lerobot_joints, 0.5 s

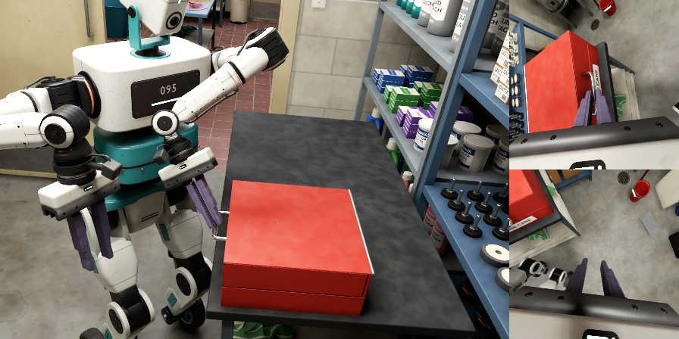R joints 107 73 -90 112 -84 94 27, 434 -351 176, 17 3 -98, 21 -98 0, 32. L joints 119 -10 -112 110 -100 80 71, 408 -45 106, 59 13 -80, -58 -61 -53, 10. Torso joints 324. Base. Camera 1078 -620 780, -60 62 -51, 68 73 9
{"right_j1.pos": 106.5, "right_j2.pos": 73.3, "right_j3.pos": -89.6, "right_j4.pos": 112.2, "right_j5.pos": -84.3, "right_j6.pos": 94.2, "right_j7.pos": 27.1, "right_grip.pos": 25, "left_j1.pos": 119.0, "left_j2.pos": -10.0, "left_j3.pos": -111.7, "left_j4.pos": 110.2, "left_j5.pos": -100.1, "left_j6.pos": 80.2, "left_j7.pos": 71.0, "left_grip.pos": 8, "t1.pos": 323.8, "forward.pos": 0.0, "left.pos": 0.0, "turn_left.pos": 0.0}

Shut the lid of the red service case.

{"right_j1.pos": 106.6, "right_j2.pos": 73.3, "right_j3.pos": -89.6, "right_j4.pos": 112.2, "right_j5.pos": -84.3, "right_j6.pos": 94.2, "right_j7.pos": 27.2, "right_grip.pos": 25, "left_j1.pos": 118.7, "left_j2.pos": -9.5, "left_j3.pos": -111.3, "left_j4.pos": 109.4, "left_j5.pos": -98.6, "left_j6.pos": 80.2, "left_j7.pos": 68.9, "left_grip.pos": 17, "t1.pos": 324.2, "forward.pos": -0.1, "left.pos": 0.1, "turn_left.pos": 0.0}
